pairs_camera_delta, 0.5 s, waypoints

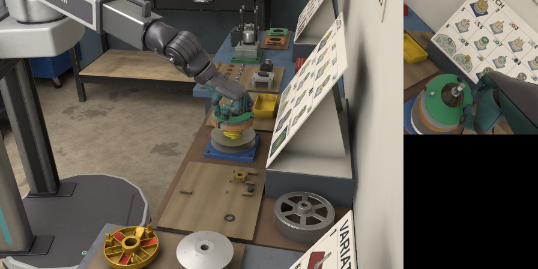R 84 -47 1158, 9 86 50, 99 -2 -15, 7, tips 18 29 103, 18 66 105, 7 35 84, -9 31 77, -18 32 68. Base. Camera 660, -4 -87 -50

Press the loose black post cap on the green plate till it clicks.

position x=+0 y=+13 z=+8 grip=+1 thumb thumb_x=+0 thumb_y=-1 thumb_z=+2 index index_x=+0 index_y=+0 index_z=+0 middle middle_x=+0 middle_y=+1 middle_z=+3 ring ring_x=+0 ring_y=+0 ring_z=+0 little little_x=+0 little_y=+0 little_z=+2 | base forward=+0 left=+0 turn_left=+0.0
